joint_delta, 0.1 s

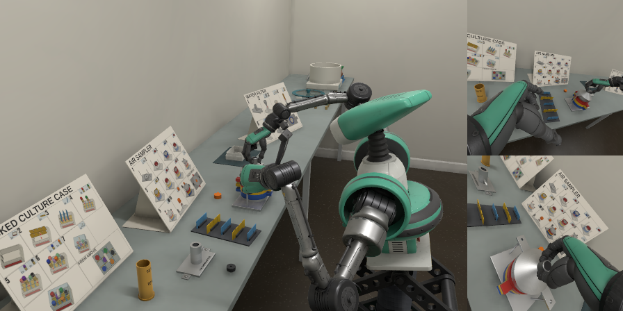R joints -18 130 40 108 115 -44 11, 547 -178 173, 3 0 -100, 85 52 2, 16, tips 15 30 124, 23 60 124, 6 63 125, -10 43 56, -22 41 51. L joints 32 59 40 119 110 -96 56, 378 294 317, -1 -82 -57, -100 1 0, 68, tips 15 9 124, 15 -103 125, 6 -44 74, -10 -40 66, -21 -39 60. Torso joints 175. Base. Camera 59 1373 828, 33 -87 -36, -94 -35 -1

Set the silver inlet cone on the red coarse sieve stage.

R499502499500499501502485t504526490i498490496m500488494r500499500l500500500 L500500500499500500499499t500500500i500500500m500500500r500500500l500500500 B500500500
